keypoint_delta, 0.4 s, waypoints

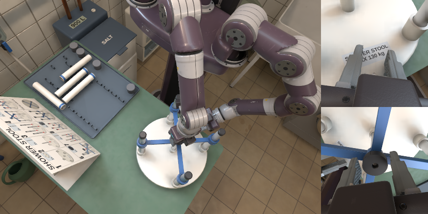R 152 768 226, 0 100 0, -91 0 -42, 48. L 237 922 324, -80 53 -28, -33 0 94, 36. Base. Camera 968, 9 90 42, 99 -10 0

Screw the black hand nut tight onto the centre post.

R500500499453500538545500464 L500503499501503501501503501 B500500500
